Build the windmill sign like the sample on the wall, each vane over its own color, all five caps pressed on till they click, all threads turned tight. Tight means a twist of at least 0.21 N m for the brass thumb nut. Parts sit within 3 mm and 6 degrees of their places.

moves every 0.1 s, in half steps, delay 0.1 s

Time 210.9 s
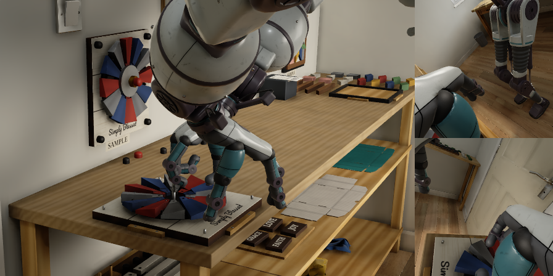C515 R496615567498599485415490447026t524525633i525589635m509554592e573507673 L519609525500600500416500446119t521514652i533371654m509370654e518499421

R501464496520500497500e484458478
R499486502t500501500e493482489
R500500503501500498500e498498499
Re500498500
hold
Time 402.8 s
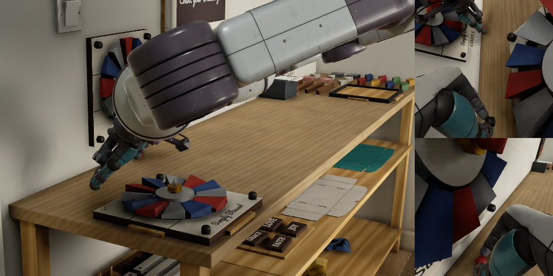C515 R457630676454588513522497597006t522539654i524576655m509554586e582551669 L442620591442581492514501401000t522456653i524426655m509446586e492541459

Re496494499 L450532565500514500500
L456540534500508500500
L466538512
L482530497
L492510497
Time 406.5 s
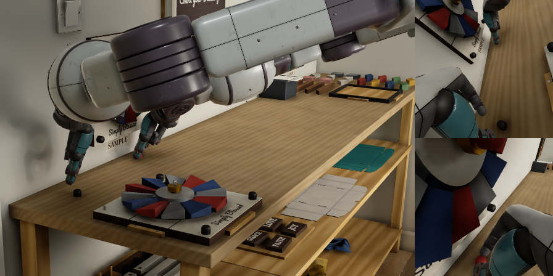C515 R457630676454588513522497597005t523540654i524576655m509554586e582551670 L428621602479598503504503400014t521466653i523417655m509446593e484540476

L516546499
L502540501
L497528500
hold
hold
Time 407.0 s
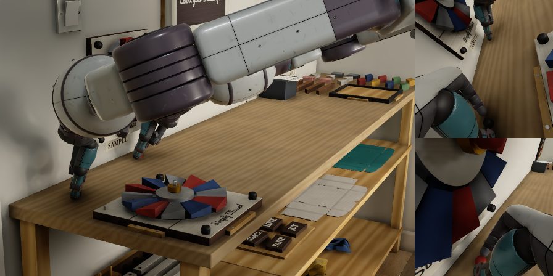C515 R457630676454588513522497597005t523540654i524576655m509554586e582551670 L430630602479598503504503400014t521466653i523417655m509446593e484543477

Lt500499500i500501500
Lt500496500i501504500
hold
Lt500496500i500504500
Lt500496500i500504500
Li500504500
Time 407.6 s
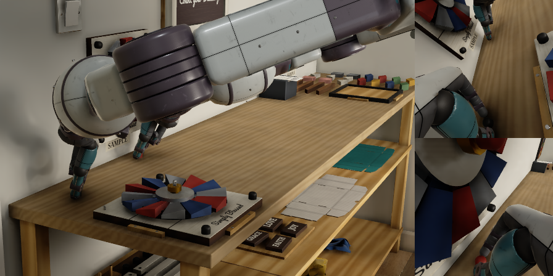C515 R457630676454588513522497597005t523540654i524576655m509554586e582551670 L430630602479598503504503400009t522463653i524421655m509446593e484543477

Lt500497500i501504500
Lt500496500i501504500
Li501504500
Lt500498499i500502499m500500499
Li500502499m500500497
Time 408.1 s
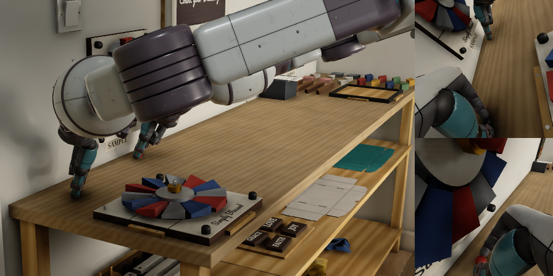C515 R457630676454588513522497597005t523540654i524576655m509554586e582551670 L430630602479598503504503400003t522459653i524426655m509446593e484543477

Lt500496499i500504499m500501496
Lm500500496
Lm500500496
hold
L500500500
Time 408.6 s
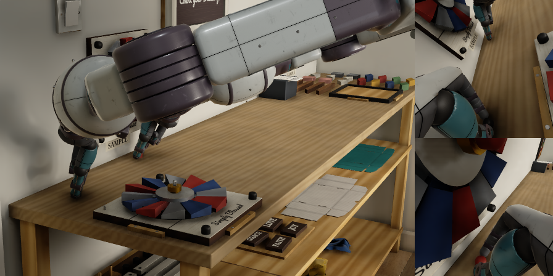C515 R457630676454588513522497597005t523540654i524576655m509554586e582551670 L430630602479598503504503400002t521459653i524426655m509446588e484543477

L503488500
L506472495
L517460475
L529458446
L536466417
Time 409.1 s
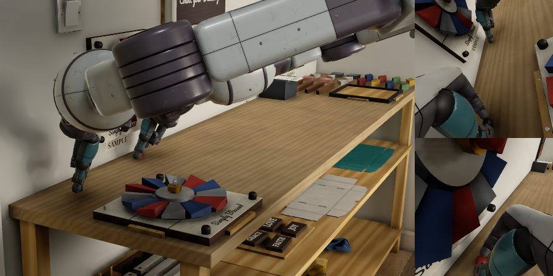C515 R457630676454588513522497597005t523540654i524576655m509554586e582551670 L432625601479598503504503400002t521459653i524426655m509446586e485540473

L543472399
L543482392
L541486398
L530504422
L515520451
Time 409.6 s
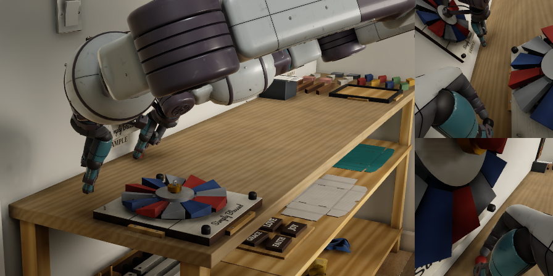C515 R457630676454588513522497597005t523540654i524576655m509554586e582551670 L442618577478598503504504400002t521459653i524426655m509446586e493528451

L504522478
hold
hold
hold
L514502501
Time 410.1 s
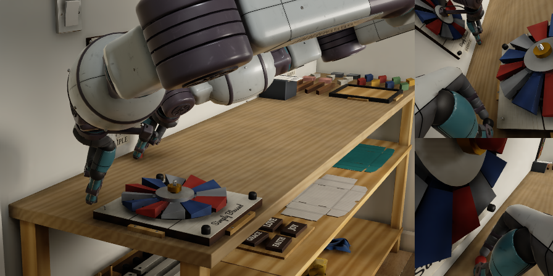C515 R457630676454588513522497597005t523540654i524576655m509554586e582551670 L445621570479598503504504400002t521459653i524426655m509446586e496525446

L526504502
L532506502
L524508501
L514508501
L504508501
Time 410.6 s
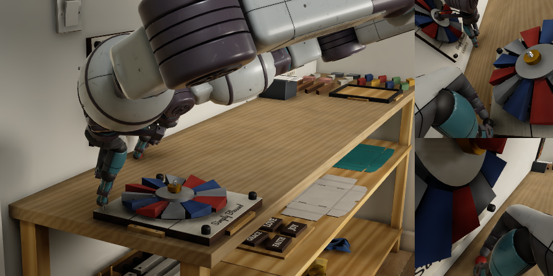C515 R457630676454588513522497597005t523540654i524576655m509554586e582551670 L450622571479598503504504400002t521459653i524426655m509446586e496525445

L500506500
L500508500
L499506502e496496505
L499506502
L497504500t501497499m500499499
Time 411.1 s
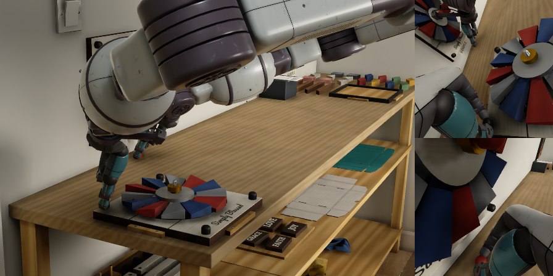C515 R457630676454588513522497597004t523541654i524575655m509554586e582551670 L451623571479598503504503400001t521458653i524427655m509446586e496525445

L500508500
hold
hold
hold
L500500500
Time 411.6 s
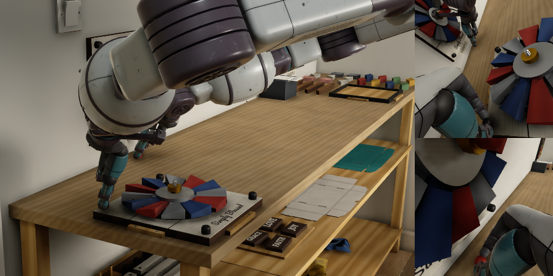C515 R457630676454588513522497597003t523541654i524574655m509554586e582550669 L451624571479598503504504400002t521458653i524427655m509445585e496525446

L500494500
L500488500
L499484502
L499482502
L499482502
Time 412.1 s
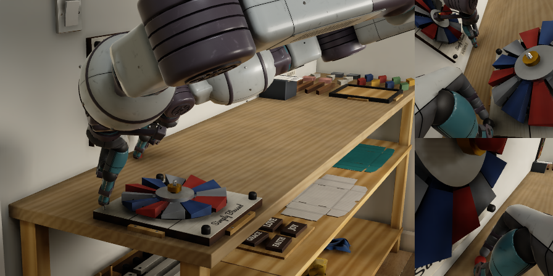C515 R457630676454588513522497597004t523540654i524575655m509554586e582550669 L451621571479598503504504400003t522459653i524427655m509445585e496524445

L498488499
hold
L500500500
L499500502
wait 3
L499500502
hold
hold
L488496519
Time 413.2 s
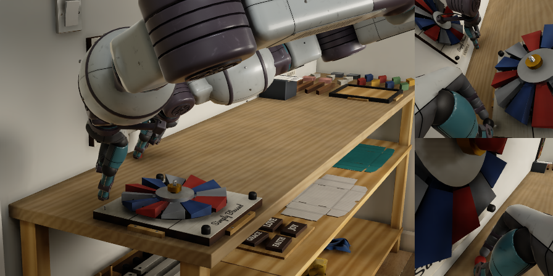C515 R457630676454588513522497597004t523540654i524575655m509554586e582550669 L451619571479598503504503400003t522459653i524427655m509445585e496523445

L477494540498500499500
L459500567498500496500
L446510582496500495500
L439516595496498495500
L438516596498498496500e460548601
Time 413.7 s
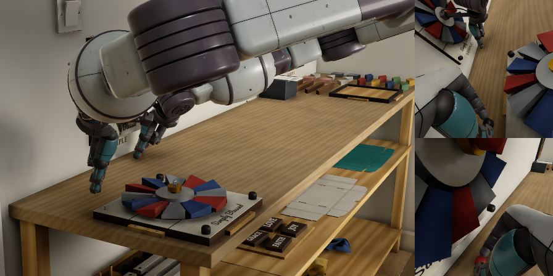C515 R457630676454588513522497597004t523540654i524575655m509554586e582550669 L443619582481598501504502400003t522459653i524427655m509445585e491530455

L443524587497498498500e467540598
L450532575498498499500e474538589
L468542548
L486548522500500500500
L495530504t500496500i501504499
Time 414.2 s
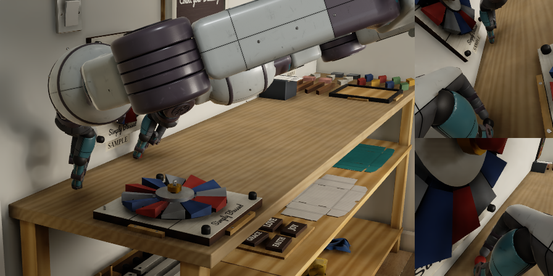C515 R457630676454588513522497597005t523540654i524575655m509554586e582551669 L431626602485599499505500400003t522459653i524427655m509445585e484541478

hold
hold
hold
hold
hold
